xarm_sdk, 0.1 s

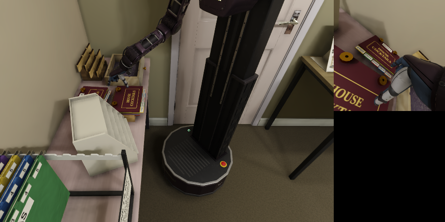R 403 -291 839, 0 1 -100, 76 -65 0, 60, tips 12 -10 103, 12 89 104, 5 37 62, -8 34 55, -18 32 50. Base. Camera 687 509 1466, -43 -56 -70, -81 59 3
arm.set_servo_cartesian([402.5, -290.9, 838.9, -179.9, -0.3, 49.2])
arm.set_gripper_position(638)
arm.move_thumb(12.4, -10.4, 103.1)
arm.move_index(12.3, 88.7, 103.9)
arm.move_middle(5.3, 36.5, 62.4)
arm.move_ring(-8.4, 33.7, 55.3)
arm.move_little(-18.0, 32.4, 49.6)
base.move(0.0, 0.0, 0.0)

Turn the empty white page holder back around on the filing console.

arm.set_servo_cartesian([402.5, -290.7, 840.2, -179.9, -0.3, 49.2])
arm.set_gripper_position(637)
arm.move_thumb(12.5, -10.5, 103.1)
arm.move_index(12.5, 88.3, 104.2)
arm.move_middle(5.3, 36.5, 62.5)
arm.move_ring(-8.4, 33.7, 55.4)
arm.move_little(-17.8, 32.4, 49.6)
base.move(0.1, 0.0, 0.0)
